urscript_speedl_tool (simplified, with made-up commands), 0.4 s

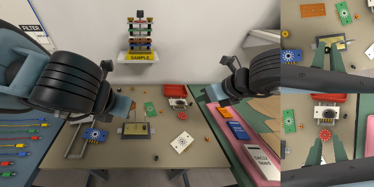R 241 285 275, -12 87 49, 96 -2 27, 24. L -61 270 212, 17 86 47, 94 0 -34, 12. Base. Head 0 43. Camera 443, 0 68 73, 100 0 0

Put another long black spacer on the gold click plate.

right: speedl(in_tool([0.000, 0.000, 0.000, 0.00, 0.00, 0.00]), a=5)
right: rq_move(200)
left: speedl(in_tool([0.019, 0.000, 0.034, 0.00, 0.00, 0.00]), a=5)
left: rq_move(255)
set_base([0.000, 0.000, 0.000])
set_head([0.00, 0.00])
